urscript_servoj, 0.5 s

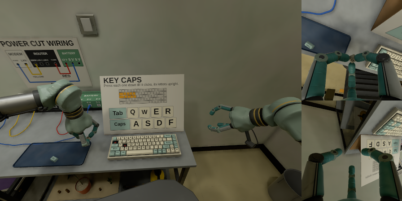R joints -14 59 40 133 109 -98 -7, 395 -406 130, 65 27 -71, 26 80 54, 56, tips 0 -36 147, 31 18 147, -31 18 146. L joints 99 32 -102 100 -114 98 -16, 501 146 75, 0 0 -100, 61 -79 0, 15, tips 0 16 133, 13 -7 133, -14 -7 133. Torso joints 265. Base. Camera 108 -26 535, 77 -22 -60, -28 -96 0
servoj([-0.2392, 1.0246, 0.6947, 2.3292, 1.8947, -1.7176, -0.1272]) # right
rq_move(155) # right
set_thumb([0.000, -0.036, 0.147]) # right
set_index([0.031, 0.018, 0.147]) # right
set_middle([-0.031, 0.018, 0.146]) # right
servoj([1.7210, 0.5640, -1.7841, 1.7499, -1.9918, 1.7063, -0.2721]) # left
rq_move(228) # left
set_thumb([0.000, 0.016, 0.133]) # left
set_index([0.013, -0.007, 0.133]) # left
set_middle([-0.014, -0.007, 0.133]) # left
set_torso([0.265])
set_base([0.000, 0.000, 0.0000])

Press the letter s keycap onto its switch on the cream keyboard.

servoj([-0.2389, 1.0255, 0.6939, 2.3309, 1.8942, -1.7171, -0.1253]) # right
servoj([1.7011, 0.2482, -1.8102, 1.7272, -1.9532, 1.6080, -0.7891]) # left
rq_move(255) # left
set_thumb([0.000, 0.014, 0.132]) # left
set_index([0.010, -0.006, 0.132]) # left
set_middle([-0.010, -0.006, 0.132]) # left
set_base([0.000, 0.000, -0.0003])
